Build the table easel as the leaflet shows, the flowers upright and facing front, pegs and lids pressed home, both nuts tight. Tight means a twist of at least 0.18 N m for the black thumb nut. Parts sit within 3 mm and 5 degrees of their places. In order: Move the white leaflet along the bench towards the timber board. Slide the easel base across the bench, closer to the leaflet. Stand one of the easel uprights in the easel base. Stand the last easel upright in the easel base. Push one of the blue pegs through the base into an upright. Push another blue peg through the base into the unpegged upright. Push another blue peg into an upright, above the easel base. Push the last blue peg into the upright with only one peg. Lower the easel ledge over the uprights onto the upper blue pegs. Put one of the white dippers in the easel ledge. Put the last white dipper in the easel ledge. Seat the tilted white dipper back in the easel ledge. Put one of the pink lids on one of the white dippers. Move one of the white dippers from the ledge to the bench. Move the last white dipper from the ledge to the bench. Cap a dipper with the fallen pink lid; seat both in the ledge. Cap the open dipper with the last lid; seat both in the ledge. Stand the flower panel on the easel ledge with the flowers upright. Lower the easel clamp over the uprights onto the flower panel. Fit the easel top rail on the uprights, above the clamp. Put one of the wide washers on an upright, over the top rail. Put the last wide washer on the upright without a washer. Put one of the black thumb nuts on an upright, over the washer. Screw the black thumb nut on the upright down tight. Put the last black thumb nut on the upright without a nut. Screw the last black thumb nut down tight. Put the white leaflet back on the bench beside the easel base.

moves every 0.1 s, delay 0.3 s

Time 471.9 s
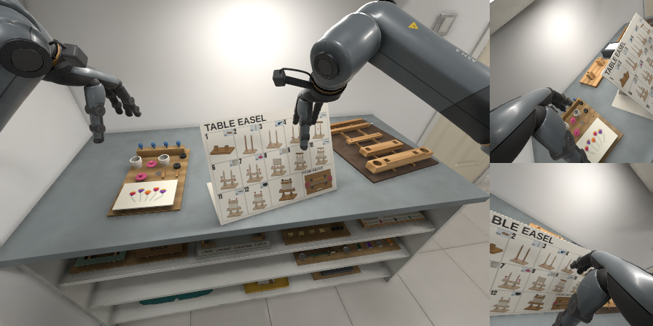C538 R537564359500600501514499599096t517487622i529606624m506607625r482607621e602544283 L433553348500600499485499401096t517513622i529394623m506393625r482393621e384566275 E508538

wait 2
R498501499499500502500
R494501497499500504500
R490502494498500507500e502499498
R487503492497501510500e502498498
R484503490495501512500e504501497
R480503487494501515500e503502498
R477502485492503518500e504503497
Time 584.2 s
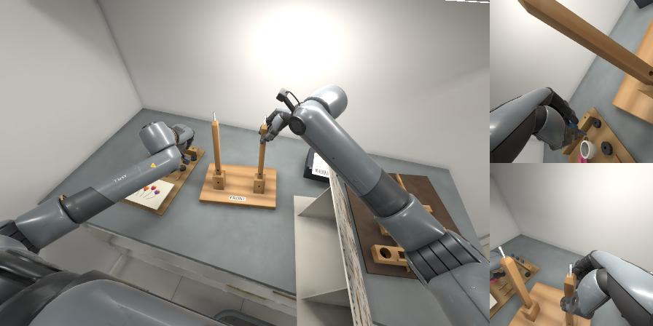C549 R517605367442581492511518598024t517526623i525566625m506565625r486567621e585592271 L448633379472592528455513412005t517465623i524443625m506442624r487458557e395591276 E517549

Rt500504500i500499500m500499499r501494500 L527512459509517515500
Rt501508498i500496499m500497499r501494500 L530514460508518515500
Rt503526490i499486494m500491496 L532515462507518514500
Rt506540479i498476489m500486494 L533514465507519514500e502504495
R500501500t506543476i498474487m500484492 L534514467507519514500e504505499
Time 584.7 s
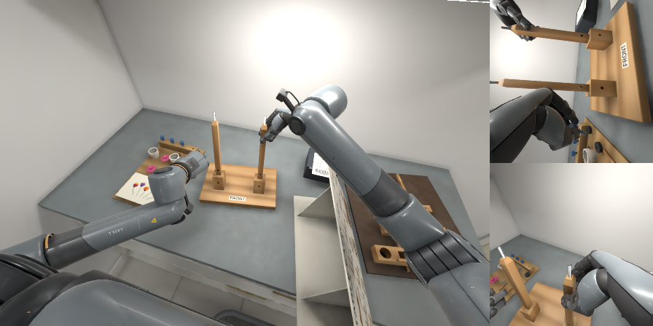C549 R517605367442581492511518598016t517529624i525561625m506561625r486558621e585592271 L460637357460574555426510433005t517465623i524443625m506442624r487458557e390591261 E517549

R500502500t507542476i498472487m500483492r500499500 L535513470507519514500e506508501
R500503499m500482492 L535513472507519513500e507509503
R500504499 L533512476507519513500
R500505499i498472486 L533510480508519513500
L532509486508519512500
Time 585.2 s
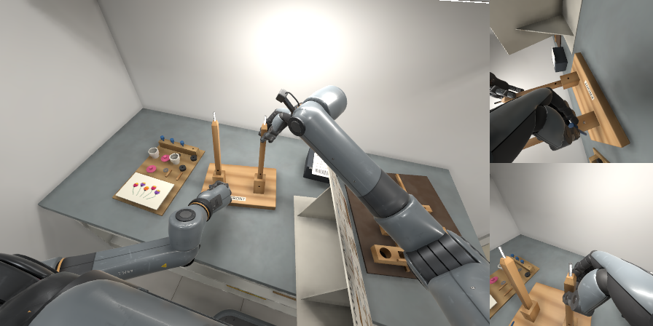C549 R517606367442581493512517598011t516533623i525561625m506561625r487555621e585592271 L478643339467554578407495464005t517464623i524443625m506442624r487458557e393595259 E517549

L531508489507520512500
L529508494507520512500
L527507498508520511500
L526506502508520511500
L524506505507518511500
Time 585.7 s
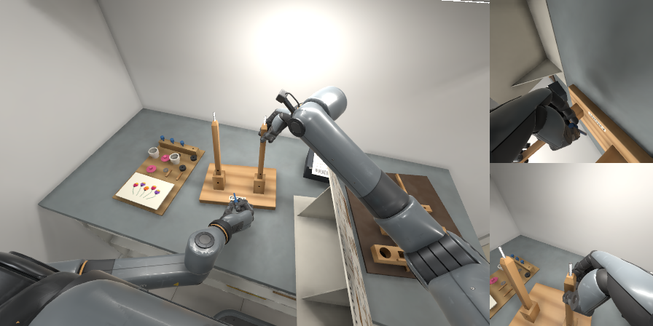C549 R517606367442581493512517598011t516533622i525561625m506561625r487554621e585592271 L497648330488534593403475497005t517464623i524443625m506442624r487458557e397600264 E517549

L520505507506515509500
L515503508505512506500
L509502507503507504500
L504502506501503502500
hold
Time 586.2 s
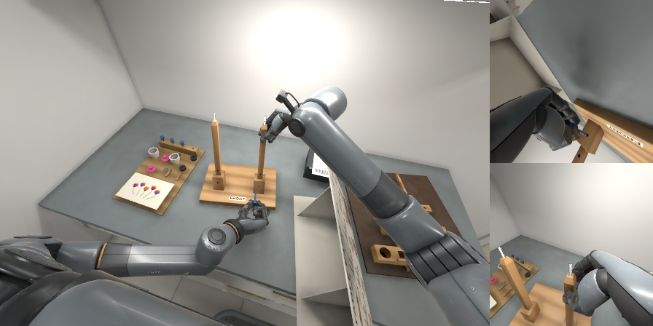C549 R517606367441581493512517598011t516533622i525561625m506561625r487554621e585592271 L511650332514520597413455522005t517464623i524443625m506442624r487458557e402600274 E517549

hold
hold
R500506500 L501501502
L502502504501499500500
R500507499 L502502506502498500500e505503503
R501508499 L502503507502497500500
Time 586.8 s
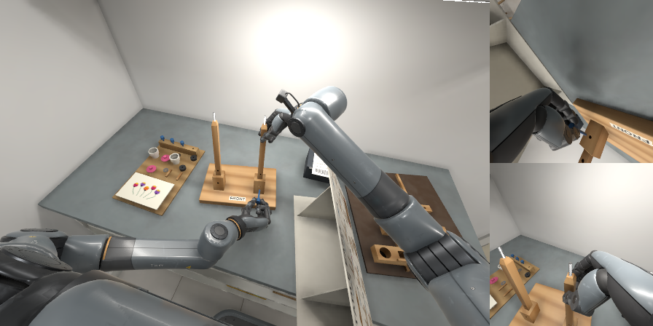C549 R517606367442581493512517598011t516533622i525561625m506561625r487554621e585592271 L513651334518519597416453525005t517464623i524443625m506442624r487458557e403600278 E517549

L502503508
L501502507501499500500
hold
L501500502
hold
